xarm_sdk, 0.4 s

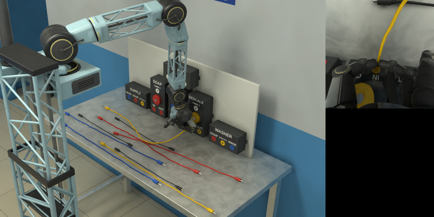R 703 -127 71, 33 4 -94, -13 99 0, 1, tips 0 -19 158, 30 115 165, 0 6 160, -30 109 169. Camera -899 -1564 1382, 62 62 -48, 71 -71 0
arm.set_servo_cartesian([703.0, -126.9, 70.6, -179.9, 19.4, -172.6])
arm.set_gripper_position(8)
arm.move_thumb(0.0, -18.5, 158.3)
arm.move_index(30.3, 115.3, 165.1)
arm.move_middle(0.0, 6.3, 160.4)
arm.move_ring(-30.3, 108.8, 168.6)

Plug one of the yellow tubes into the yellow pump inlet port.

arm.set_servo_cartesian([703.3, -126.2, 70.7, -179.7, 19.6, -171.7])
arm.set_gripper_position(119)
arm.move_thumb(0.0, -24.3, 158.1)
arm.move_index(30.3, 124.3, 157.1)
arm.move_middle(0.0, 20.7, 160.7)
arm.move_ring(-30.3, 124.7, 156.8)
